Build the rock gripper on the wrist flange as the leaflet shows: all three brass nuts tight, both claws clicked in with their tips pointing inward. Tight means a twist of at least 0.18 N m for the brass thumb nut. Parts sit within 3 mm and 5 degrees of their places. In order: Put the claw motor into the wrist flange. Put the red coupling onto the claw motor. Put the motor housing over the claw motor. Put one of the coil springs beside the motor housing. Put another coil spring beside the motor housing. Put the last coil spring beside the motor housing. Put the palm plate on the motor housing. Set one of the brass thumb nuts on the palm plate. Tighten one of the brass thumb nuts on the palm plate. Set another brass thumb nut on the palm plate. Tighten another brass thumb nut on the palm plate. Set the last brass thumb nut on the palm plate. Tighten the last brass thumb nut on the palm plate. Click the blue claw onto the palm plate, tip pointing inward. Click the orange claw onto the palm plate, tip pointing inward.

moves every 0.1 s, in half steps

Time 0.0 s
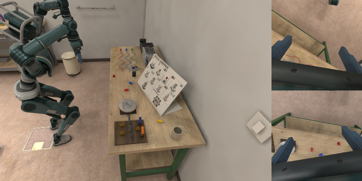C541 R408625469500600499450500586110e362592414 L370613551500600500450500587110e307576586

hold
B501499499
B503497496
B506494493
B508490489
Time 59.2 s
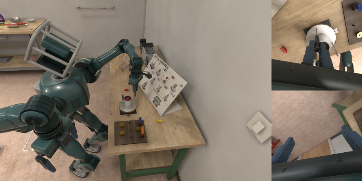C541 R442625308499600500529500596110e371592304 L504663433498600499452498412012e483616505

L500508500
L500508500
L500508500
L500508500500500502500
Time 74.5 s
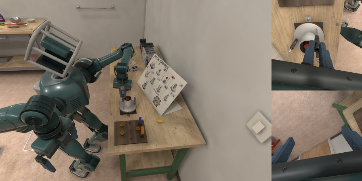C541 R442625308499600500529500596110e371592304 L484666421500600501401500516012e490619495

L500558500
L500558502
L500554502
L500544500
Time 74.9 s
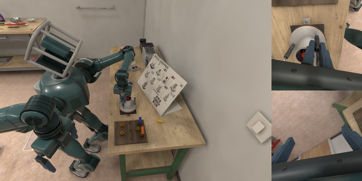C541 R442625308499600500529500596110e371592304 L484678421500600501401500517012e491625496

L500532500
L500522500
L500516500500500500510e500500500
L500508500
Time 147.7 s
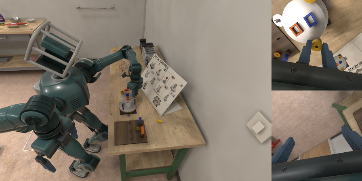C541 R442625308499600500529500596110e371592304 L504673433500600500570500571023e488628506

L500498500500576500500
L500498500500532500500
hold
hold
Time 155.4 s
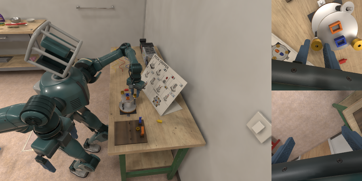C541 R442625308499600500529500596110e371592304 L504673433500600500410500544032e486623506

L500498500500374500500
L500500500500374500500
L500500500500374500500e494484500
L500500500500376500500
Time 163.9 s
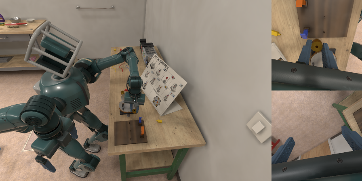C541 R442625308499600500529500596110e371592304 L501666395501600499400501509025e492613470

L439482590502442502500
L439486592500440502500
L444490584500444502500
L450494575502452502500
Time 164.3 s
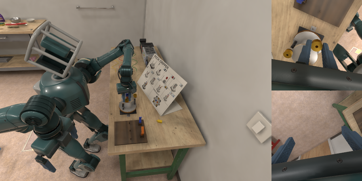C541 R442625308499600500529500596110e371592304 L489663413500600499405500469025e487609489

L464502555502464502500
L480516531502480502500e488496527
L493524512e497500508
L498522502500498500500
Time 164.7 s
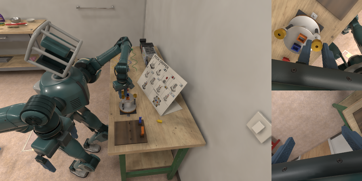C541 R442625308499600500529500596110e371592304 L484665420500600500412499453025e484608496

L500516500
hold
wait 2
L500500500
L500502500
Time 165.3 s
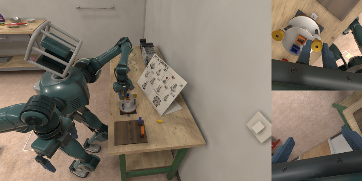C541 R442625308499600500529500596110e371592304 L484667421500600499412499453025e485609496

L500506502
L500508502
L500510500
L500510500
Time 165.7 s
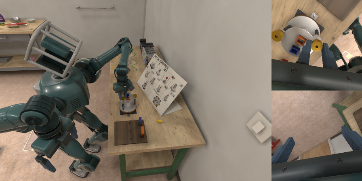C541 R442625308499600500529500596110e371592304 L484669421500600499412499453025e485610496

L500512500
L500512500
L500512500
L500510500
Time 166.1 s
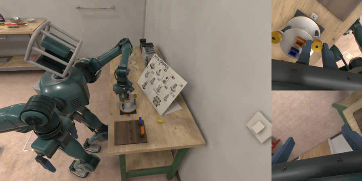C541 R442625308499600500529500596110e371592304 L484672421500600499412499453025e486611496

L500508500
hold
hold
L500502500500546500500
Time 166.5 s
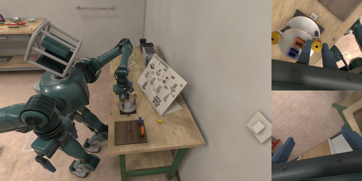C541 R442625308499600500529500596110e371592304 L484672421499600499412499453025e486611496

L500502500500594498500
L500502500500618498500e510522499
L500502498498620500500
L500502498498620500500
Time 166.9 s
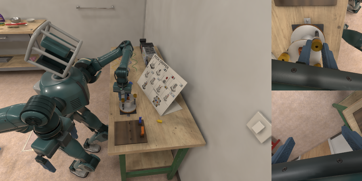C541 R442625308500600500529500596110e371592304 L484672421500600500403500524025e488615496

L500502500498622500500e510524499
L500502500500622500500
L500502500498620500500e506518498
L500502500498618500500
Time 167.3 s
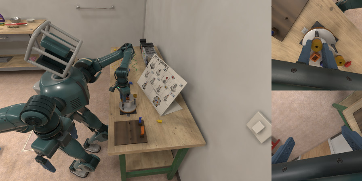C541 R442625308499600500529500596110e371592304 L484672421500600500455500589025e490620496

L500502500498620500500
L500500500498620500500e506518496
L500500500498620500500
L500500500498618500500
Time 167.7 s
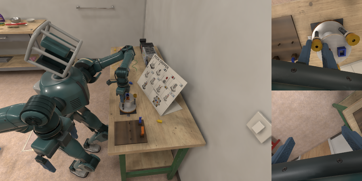C541 R442625308499600500529500596110e371592304 L484672421500600500538500593025e491624495

L500500500498620500500
L500500500498618500500e504516496
L500500500498610500500
L500500500500572500500
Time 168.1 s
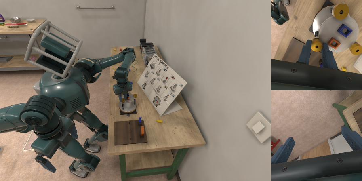C541 R442625308499600500529500596110e371592304 L484672421500600500594500534025e493628495

hold
hold
L500500500500500500500
L500500500500492500510
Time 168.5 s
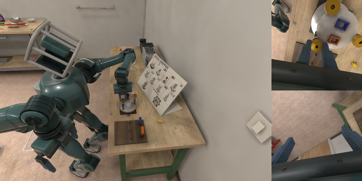C541 R442625308499600500529500596110e371592304 L484672421500600500598500522025e493629495

L500500500500452500508
L500500500502406500500e496482502
L500500500502384500500
L500500500500378500500
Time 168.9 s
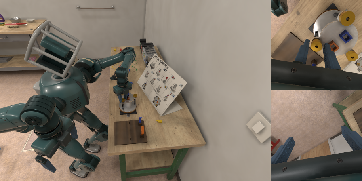C541 R442625308499600500529500596110e371592304 L484672421500600500572500570033e492626495

L500500500500378500500e492478505
L500500500500378500500
L500498500500378500500
L500500500500378502500e492478501
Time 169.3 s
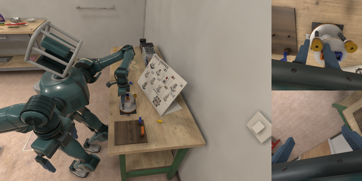C541 R442625308499600500529500596110e371592304 L484672421500600500493500600033e491622495

L500500500500376502500
L500500500500376500500
L500500500502378500500e492478499
L500500500502376500500
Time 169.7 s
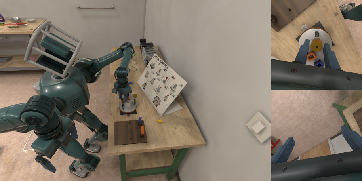C541 R442625308499600500529500596110e371592304 L484673421500600500418500558033e489618496

L500500500500376500500
L500500500500376500500e488474501
L500500500500376500500
L500498498502376500500
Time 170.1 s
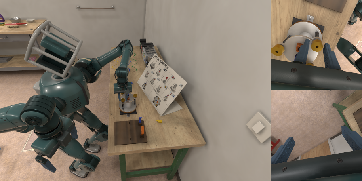C541 R442625308499600500529500596110e371592304 L484672421500600500404500474033e487612496

L500500500502376500500e486472497
L500500500500376500500
L500500500500378500500
L500498500500378500500e484470497
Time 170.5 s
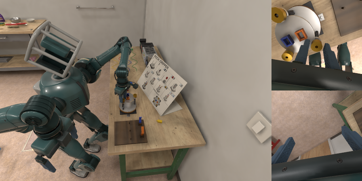C541 R442625308500600500529500596110e371592304 L484673421500600500459500409033e484607495

L500498500500376500500
L500500500502378500500
L500500500502378502500e481468491
L502500500500394500481
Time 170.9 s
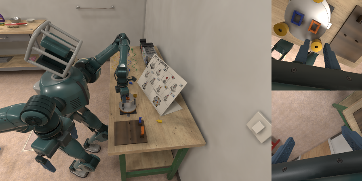C541 R442625308499600500529500596110e371592304 L484673421499600500544500410033e480601494

L500500500500476500500
L498500500500566500500
L500500498498616500500
L500500500498628500500e518530507
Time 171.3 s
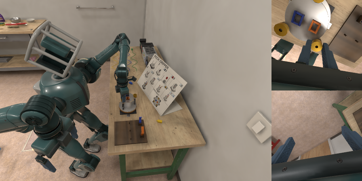C541 R442625308499600500529500596110e371592304 L484672421500600500523500403025e481603494

L500500500500626500500
L500500500498626500500
L500500500498626500500
L500500500498624500500e512526503
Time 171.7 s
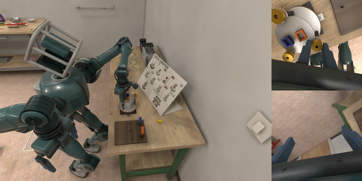C541 R442625308499600500529500596110e371592304 L484672421500600500438500422025e485609495

L500500500498624500500
L500500500498624500500
L500500500498626500500e512524501
L500500500500626500500
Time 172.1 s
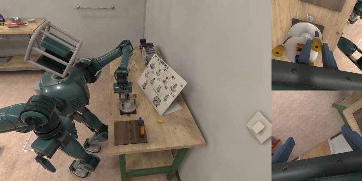C541 R442625308499600500529500596110e371592304 L484672421500600500400500499025e487614496

L500500500500628500500
L500500500498626500500e508524501
L500500500498624500500
L502500500498626500500
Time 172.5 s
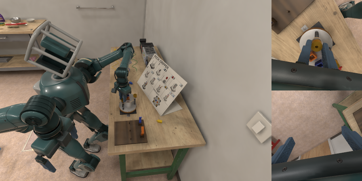C541 R442625308500600500529500596110e371592304 L484672421500600500437500578025e490619496

L502500500500626500500e508520499
L502500500498626500500
L502500500498624498500
L502500500498626498500e506518498
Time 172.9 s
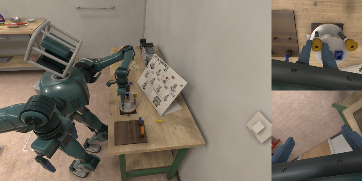C541 R442625308500600500529500596110e371592304 L484672421499600500521500598025e491624495

L500500500498626500500
L500500498498626500500
L500500498498626500500e506520498
L500500498498620500500
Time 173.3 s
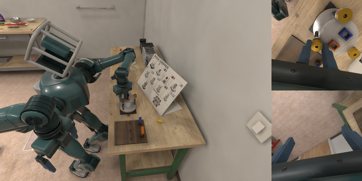C541 R442625308499600500529500596110e371592304 L484672421500600500590500544025e493628495

L500500498498576500500
L500500498500530500500
hold
hold
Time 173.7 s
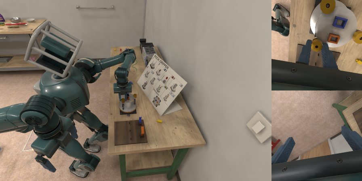C541 R442625308500600500529500596110e371592304 L484672421500600500599500511025e493630494

L500500498500450500510e496486502
L500500498500400500507
L500500500500376500500
L500500502500374500500e494482506
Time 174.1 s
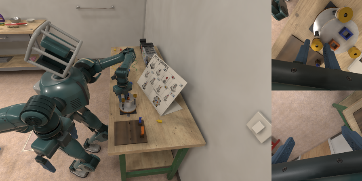C541 R442625308499600500529500596110e371592304 L484673421500600500578500563032e492627495

L500500500500376500500
L500500500500374500500e492476503
L500500500500374500500
L500498500500376500500
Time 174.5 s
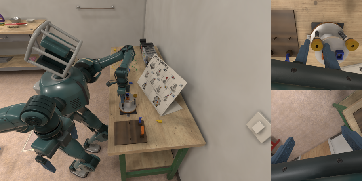C541 R442625308499600500529500596110e371592304 L484672421500600500500500600032e491622496

L500500500500374502500e490474501
L500500500502374502500
L500500500502374500500
L500500500500374500500
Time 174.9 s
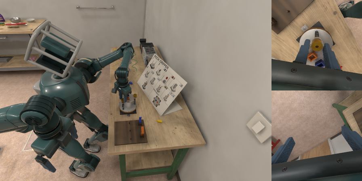C541 R442625308499600500529500596110e371592304 L484673421500600500422500562032e489618496

L500500500500374500500e490478501
L500500500500376500500
L500498500502376500500e488472499
L500498500502376500500
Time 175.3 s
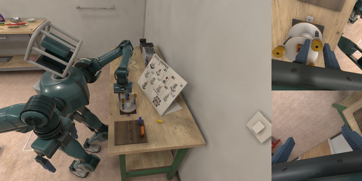C541 R442625308499600500529500596110e371592304 L484673421500600500402500478032e487613496

L500498500500374500500
L500500500500374500500e484472499
L500502502500374500500
L500500500502374500500
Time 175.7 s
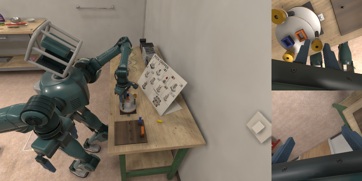C541 R442625308499600500529500596110e371592304 L484672421500600500457500410032e484607495

L500500500502374500500e484468493
L500500500500374500500
L500498500500374500500
L500500500500392500482e481470491
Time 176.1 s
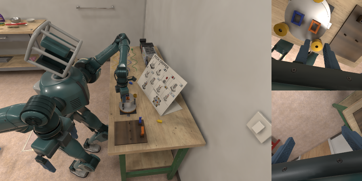C541 R442625308499600500529500596110e371592304 L484672421500600500544500410032e481601494

L500500498500474500500
L500500500500564500500
L500500500500614500500
L502500500498628500500e519532507
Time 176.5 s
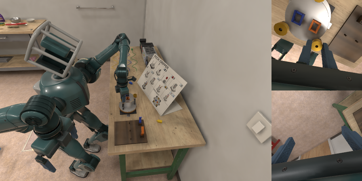C541 R442625308499600500529500596110e371592304 L484673421500600500524500403024e482603494

L502500500498628500500
L502500500498626500500
L502500500498626500500
L502500500498628500500e512526503
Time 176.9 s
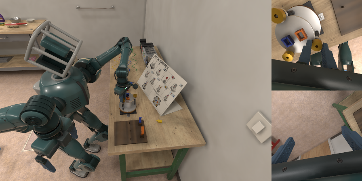C541 R442625308500600500529500596110e371592304 L484673421500600500438500422023e485609495

L502500498498624500500
L500500498498624500500
L500500498498626500500e512526503
L500500500498626500500
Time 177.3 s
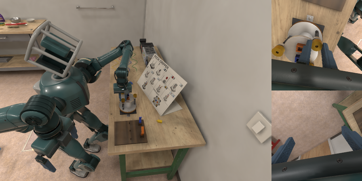C541 R442625308499600500529500596110e371592304 L484673421500600501400500499023e488614495

L500500500498628502500
L500500500498626502500e508522503
L500500498498626500500
L500500498498624500500
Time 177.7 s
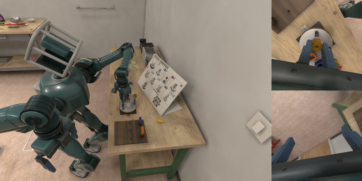C541 R442625308499600500529500596110e371592304 L484673421500600500437500578023e490619496

L500500500498626500500e506520498
L500500500498626500500
L500500500498626500500
L500500500498626500500
